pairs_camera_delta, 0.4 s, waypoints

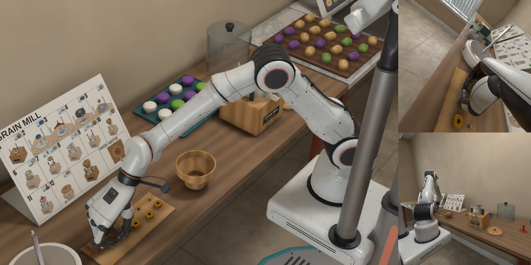R -240 313 1613, -2 77 63, -72 42 -54, 0, tips 24 51 155, 26 81 156, 9 62 99, -14 57 88, -30 57 79. Base. Camera 1275, 1 -78 -63

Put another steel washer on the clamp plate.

position x=+0 y=-22 z=-18 rotation rx=+0.1 ry=+0.0 rz=-0.1 grip=+1 thumb thumb_x=+0 thumb_y=+3 thumb_z=-1 index index_x=+0 index_y=-2 index_z=+0 middle middle_x=+0 middle_y=+1 middle_z=-6 ring ring_x=-1 ring_y=+2 ring_z=-4 little little_x=+0 little_y=+0 little_z=-4 | base forward=+0 left=+0 turn_left=+0.0
